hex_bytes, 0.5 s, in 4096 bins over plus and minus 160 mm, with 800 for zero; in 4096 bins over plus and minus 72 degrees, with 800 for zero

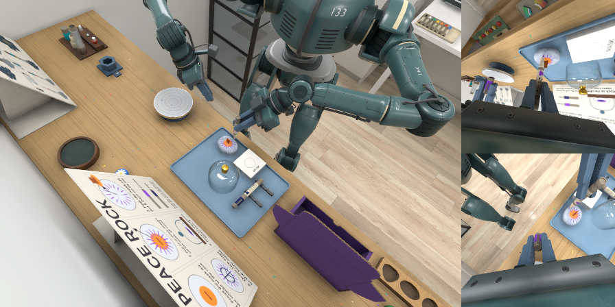R -6 637 589, 49 86 -13, 10 -20 -98, 14. L 86 637 477, -70 71 -8, 11 0 -99, 12. Base. Camera 743, 9 86 51, 100 -10 0

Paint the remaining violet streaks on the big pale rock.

8D87377567118F4987FFF7F37D7876800800800FFF800800800
